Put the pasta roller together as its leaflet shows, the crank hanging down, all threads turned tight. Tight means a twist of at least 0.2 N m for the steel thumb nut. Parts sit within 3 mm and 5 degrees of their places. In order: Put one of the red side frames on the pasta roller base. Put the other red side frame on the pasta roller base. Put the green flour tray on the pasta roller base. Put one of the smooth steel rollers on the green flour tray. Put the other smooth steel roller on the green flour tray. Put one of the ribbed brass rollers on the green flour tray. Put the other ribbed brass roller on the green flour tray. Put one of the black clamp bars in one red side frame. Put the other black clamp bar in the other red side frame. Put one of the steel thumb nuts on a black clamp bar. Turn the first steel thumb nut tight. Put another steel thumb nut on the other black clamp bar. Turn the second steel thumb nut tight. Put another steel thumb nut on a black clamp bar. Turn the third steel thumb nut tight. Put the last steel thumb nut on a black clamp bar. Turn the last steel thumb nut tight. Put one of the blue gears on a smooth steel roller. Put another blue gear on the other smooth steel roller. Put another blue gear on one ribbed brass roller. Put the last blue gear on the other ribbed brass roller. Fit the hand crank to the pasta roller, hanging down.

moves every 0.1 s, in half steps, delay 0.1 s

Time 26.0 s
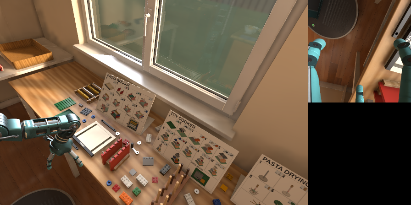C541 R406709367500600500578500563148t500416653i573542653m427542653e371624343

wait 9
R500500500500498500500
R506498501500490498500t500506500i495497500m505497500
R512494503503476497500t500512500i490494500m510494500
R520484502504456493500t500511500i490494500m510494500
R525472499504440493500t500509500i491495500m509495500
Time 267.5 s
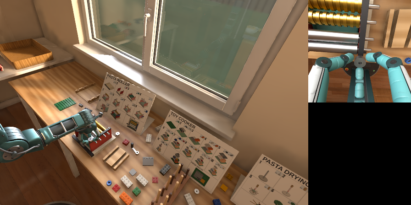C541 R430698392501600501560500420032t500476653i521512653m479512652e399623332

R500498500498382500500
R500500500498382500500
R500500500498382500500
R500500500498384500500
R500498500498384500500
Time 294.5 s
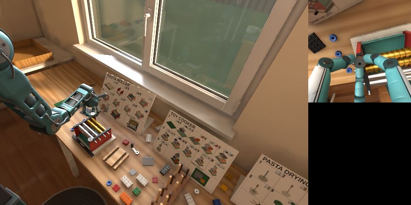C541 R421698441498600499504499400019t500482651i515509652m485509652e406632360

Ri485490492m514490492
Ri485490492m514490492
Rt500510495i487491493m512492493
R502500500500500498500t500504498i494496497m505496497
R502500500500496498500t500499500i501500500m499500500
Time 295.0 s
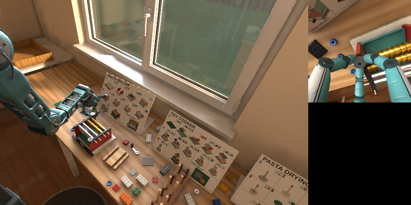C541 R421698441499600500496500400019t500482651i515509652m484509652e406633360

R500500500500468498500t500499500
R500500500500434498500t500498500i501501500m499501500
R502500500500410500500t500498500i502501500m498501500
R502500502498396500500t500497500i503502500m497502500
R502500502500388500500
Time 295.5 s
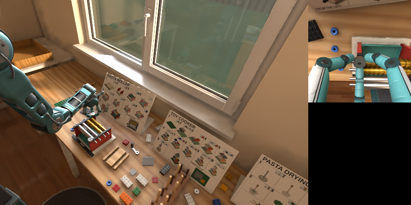C541 R421698441501600499546499411026t500478652i518511653m482510652e408632362

R502498502500384500500i503502500m498501500
R502498502500382500500m498501500
R502498502498382500500t500499500
R500498502498384502500
R500500500498384502500
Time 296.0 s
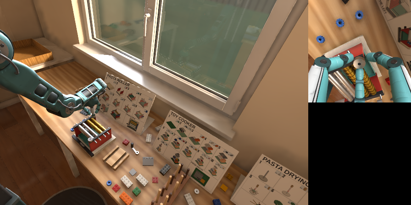C541 R421698441501600500599499510032t500476652i522512653m479512652e416623383

R500500500498382500500
R498498502498382500500
R498498502500384500500
R498500500500384500500
R498500500498384500500
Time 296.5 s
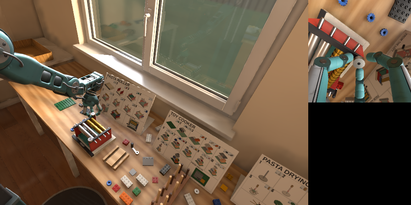C541 R421698442501600501546499589032t500476652i522512653m479512652e416613397

R500500500498382500500
R500500500500382500500
R498500498500384500500
R498500500500384498500
R500500500500382498500
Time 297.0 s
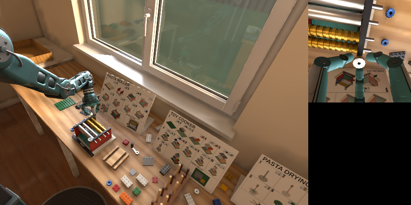C541 R421698442500600500434499575032t500476652i522512653m479512652e405618392

R500500498498382498500
R500500498498384498500
R500500498500384500500
R500500498500384500500
R500500498500384500500
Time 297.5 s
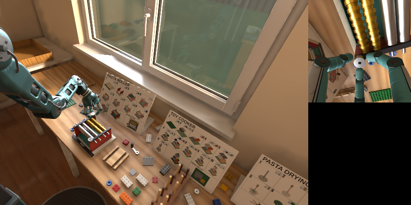C541 R421698442500600499403500475032t500476652i522512653m479512652e402629372

R498500498500386500500
R500500498502392500500
R502500498502402500500
R502500500500418500500
R502500500500454500500
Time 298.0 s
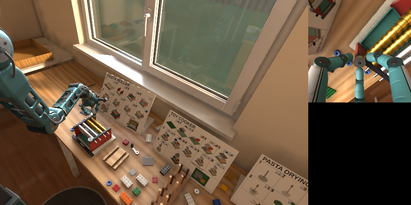C541 R421698441500600500457500410032t500476652i522512653m479512652e404632361

R502500502
hold
R500500500500500500500
hold
hold
R498502498500502500500t500503501i496498500m502499501
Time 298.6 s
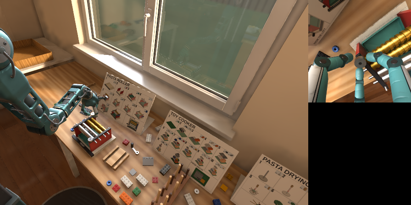C541 R421697442501600500469500405032t500476652i522512653m479512652e404633360

R499502496500504500500t500504501i495497500m503498501
R498500498500506502500t500504500m504498500
R498500500500512502500t500506500i495497500m505497500
R500500500500536500500t500501500i495497500m505497500
R500500500500562500500i499500500m505497500
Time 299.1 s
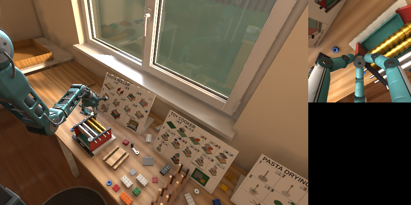C541 R421698441500600500456500410022t500480653i517510654m484509653e404633360

R498502500498584500500t500503499i497498499m502499499
R498500502498598500500t500509496i491495495m507496495
R500500502500608500500t500514494i486492492m513492492
R500500500500612498500t500517492i483490490m516490490
R500498500500612498500t500516493i484491491
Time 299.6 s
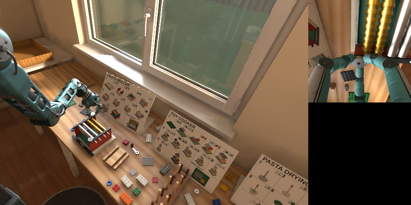C541 R421698441500600500402500480019t500480653i514508652m485508652e402629372

R500498500500612500500
R500498500500612502500
R500498500498612502500m515490491
R500498498498612500500
R500498498498612500500i486491491m515490491
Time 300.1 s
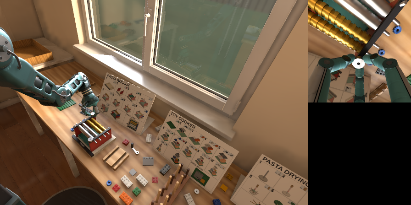C541 R421698442500600500434500575019t500480653i514508652m485508652e405619392

R500498498500610500500i486491492m515490491
R501498496500610500500t500514494i487491493m513491493
R499498496500612502500t500515493i486491492m515490491
R499498496500612502500i486490492m515489491
R498500498500612502500t500515493i486490492m515489491
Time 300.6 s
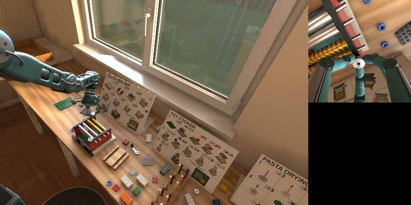C541 R421698441500600500531500595019t500481653i514508652m485509652e414611400

R498500498500610500500i486490492m515489491
R498500498502612500500i486490492m515489491
R498500498502612500500i486490491m515489491
R497500497502610500500i486490491m514489491
R497500497502612500500i486490491m514489491
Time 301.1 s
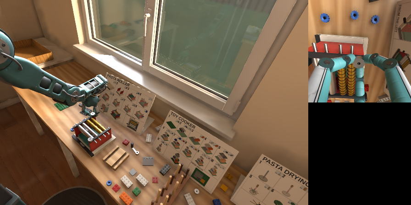C541 R421698441500600499598500522019t500481653i515508652m486508652e417621386

R498498498502612500500i485490491m514489491
R498498498502612498500i485489491m514489491
R498498498502614498500i486489491m514489491
R496498499502612498500i486489491m514489491
R498498500502610498500i486489491m513489491
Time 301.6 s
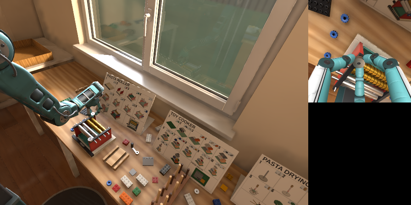C541 R421698441499600498568499427019t500481653i515508652m486508652e411630368

R498498500502608498500i486489492m513489492
R498496500503596497500i486489492m513488492
R500496502503580497500i486489492m513488492
R500496502503550497500i486489492m513488492
Ri486489492m513488491
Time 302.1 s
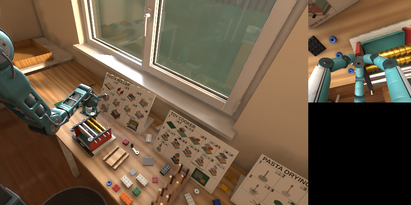C541 R421698441499600499496499400019t500481653i515508652m486508652e406633360

Ri486489492m513488491
R502496502502500498500t500514494i488490493m511489493
Rt500512495i492492495m508491494
Rt500510496i493493496m507492495
Rt500504498i497497498m503497498
R500498500500496498500t500499500i499500500m501500500
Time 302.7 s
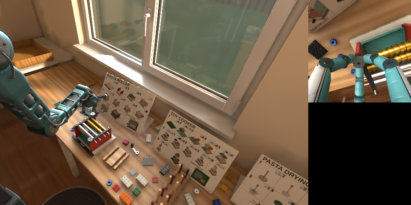C541 R421698441500600500495500400019t500480653i515509653m485509652e405633359

R500498500500468498500i501500500m499500500
R500498500500432500500t500499500i501501500m499501500
R502500500500408500500t500498499i502501499m498501499
R502500502500396500500t500496499i503502499m496502499
R500500502500388500500t500496499i505503499m495503500
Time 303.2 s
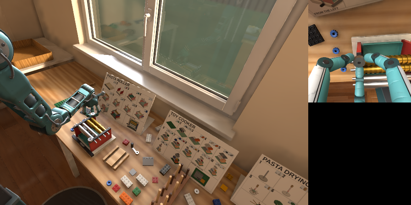C541 R421698441501600500546500411025t500477653i518510653m483510652e409631364

R500498502500384500500t500498500i504502500
R502498502498384500500
R502498502498384500500t500501500
R502498502498382500500
R500500500498384500500
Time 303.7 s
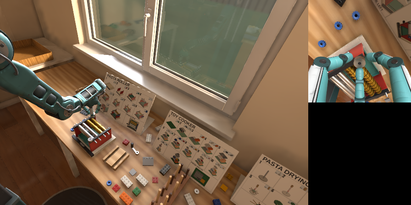C541 R421697441501600501600499499033t500475652i522512652m479512652e416623383

R500500500498382500500
R498500500498382500500
R498498502500382500500
R498498502500384500500
R498498500498384500500
